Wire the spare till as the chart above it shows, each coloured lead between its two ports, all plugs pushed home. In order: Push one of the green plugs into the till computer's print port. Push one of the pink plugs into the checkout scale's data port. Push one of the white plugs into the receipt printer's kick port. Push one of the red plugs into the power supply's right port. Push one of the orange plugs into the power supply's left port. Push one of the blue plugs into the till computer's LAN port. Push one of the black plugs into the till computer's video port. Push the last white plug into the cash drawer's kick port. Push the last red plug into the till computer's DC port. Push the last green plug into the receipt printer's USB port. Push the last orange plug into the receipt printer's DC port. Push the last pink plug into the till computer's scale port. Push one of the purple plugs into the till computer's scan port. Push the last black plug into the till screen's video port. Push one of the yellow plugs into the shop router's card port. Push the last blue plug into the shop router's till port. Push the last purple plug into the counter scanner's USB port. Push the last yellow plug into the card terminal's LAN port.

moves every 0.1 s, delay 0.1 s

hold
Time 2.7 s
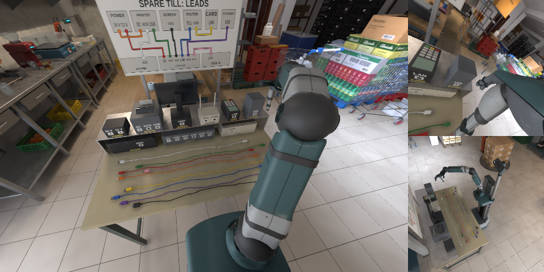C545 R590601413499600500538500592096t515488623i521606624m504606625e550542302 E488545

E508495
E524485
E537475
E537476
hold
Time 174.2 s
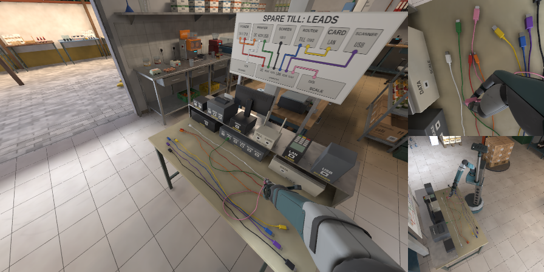C542 R584666341520533592502594466000t514538623i517557626m506539569e550560243 E589542

R541525514501506500500
R536518517501504499500
R529512518501503499500
R521507517
R516504513501502500500
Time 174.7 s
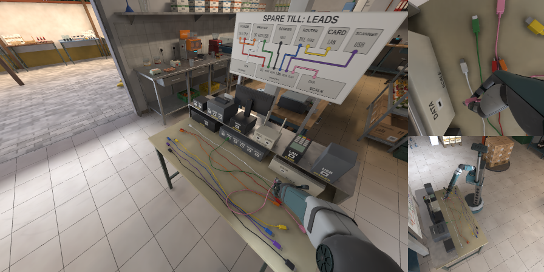C542 R604677349529532590499594467000t514538623i517557626m506539569e559574252 E589542

R512502510
R508502507
R504501504
hold
hold
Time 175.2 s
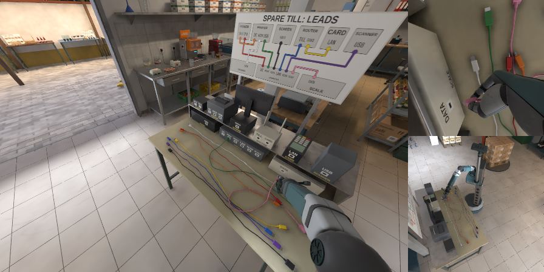C542 R610679354531531590499595468000t514538623i517557626m506539569e562580254 E589542

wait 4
R499500500
hold
hold
hold
R507499506
R513499513501501500500
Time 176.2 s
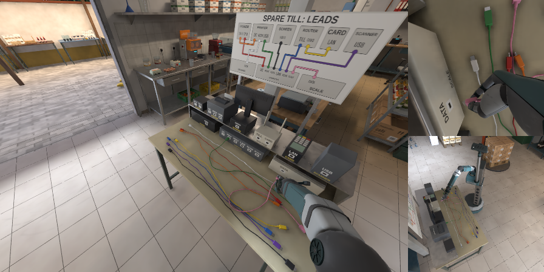C542 R610679354531531590499595468000t514538623i517557626m506539569e562580254 E589542

R514499514
R511500510501501500500
R508499507
R506500505
R504500503
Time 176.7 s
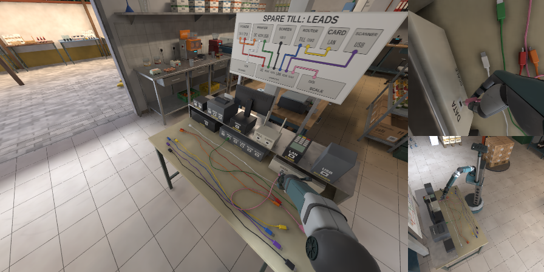C542 R616679360532530590499595469000t514538623i517557626m506539569e564587257 E589542

R503500503
R503499503500500500500
R504499503
R504499503
R505499504
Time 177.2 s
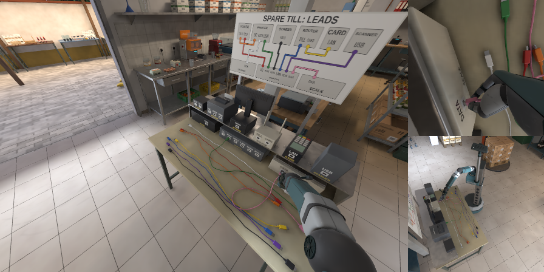C542 R617679362532530590499595468000t513539623i516557626m506539569e565589257 E589542

hold
hold
R504499505
hold
hold
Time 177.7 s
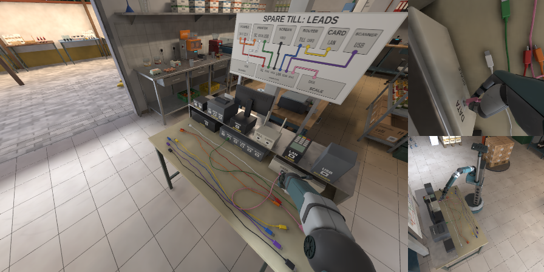C542 R617679362532531590499595468000t513539623i516557626m506539569e565590258 E589542

R500500499
R497501496
R498502496
R499502498
R501501500
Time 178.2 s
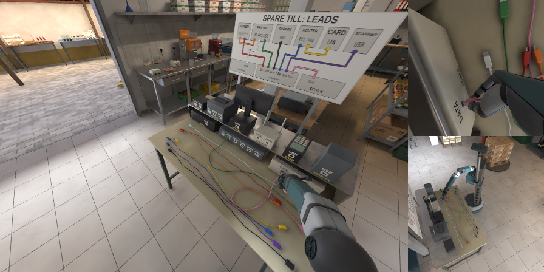C542 R616679360532530590499595469000t513538623i517557626m506539569e564588257 E589542

R502501502
R501500503
R499498503
R499496502
R499495502
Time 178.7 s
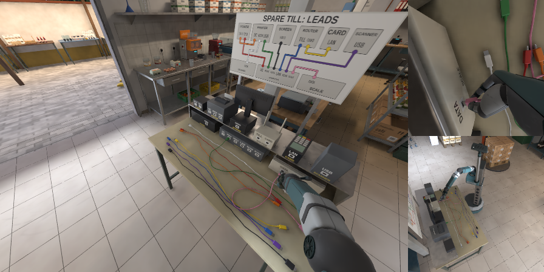C542 R616680361532530590499595469000t513538623i517557626m506539569e565589257 E589542

R500496500
R502496499
R503498498
R504499497
R504501497
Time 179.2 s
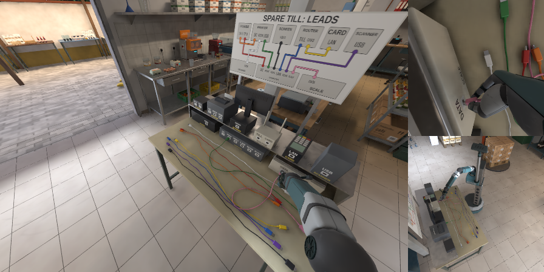C542 R617678361532530590499595468000t513538623i516557626m506539569e565588257 E589542

R503503498501501500500
R500504500
R499504501500500500500
R500501502
R500498502
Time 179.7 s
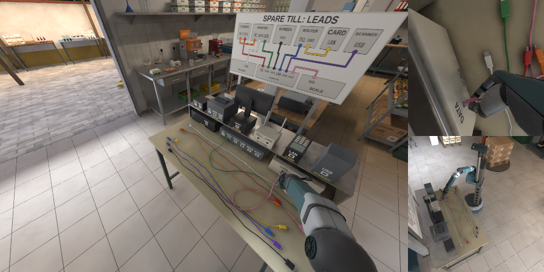C542 R617679361533530590499595469000t513538623i517557626m506539569e565589257 E589542

R501498502
R502498503
R503498504
R504499505
R504499505
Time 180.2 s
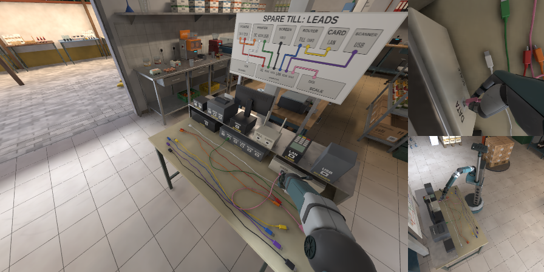C542 R617679361533530590499595469000t512539623i516557626m506539569e565589257 E589542

hold
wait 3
R504499506
R505499507
hold
R506499507
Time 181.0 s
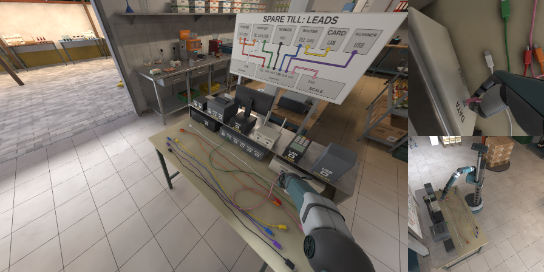C542 R618679362533530590498595468000t512539623i516557626m506539569e565590258 E589542

hold
hold
hold
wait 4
R500499501
R495499495
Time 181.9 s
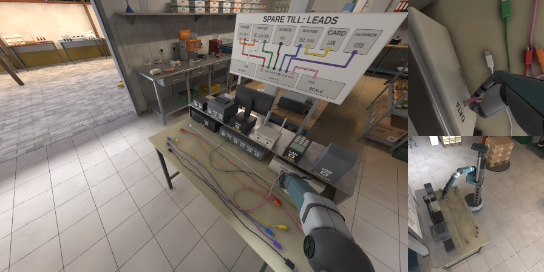C542 R618679362533530590498595468000t512539622i516558626m506539569e565590258 E589542

R492499493500499500500
R490499491
R486500486499499500500
R483500483499499500500
R487499487
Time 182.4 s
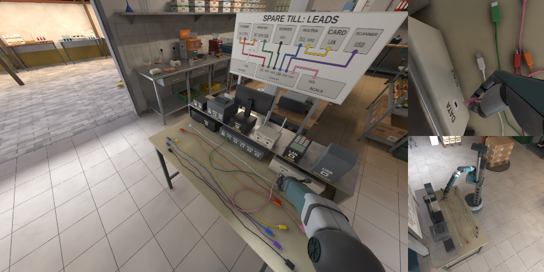C542 R612679356531531590499595468000t513539623i517557626m506539569e563584255 E589542

hold
hold
R500501500500500500500
hold
R500499500
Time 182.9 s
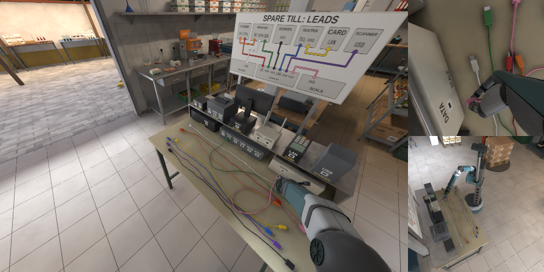C542 R610679354531531590499595468000t513539623i517557626m506539569e562580254 E589542

hold
R500500500
R499500499
R496497495
R491492491500499500500
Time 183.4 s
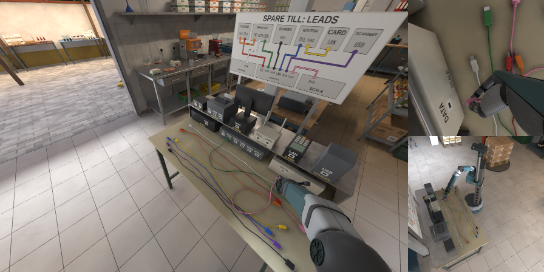C542 R609679354531531590499595468000t513539623i517557626m506539569e562580254 E589542

R487488487
R483486484500498500500
R477483479500496499500
R473481476500494497500
R475485482500490494500
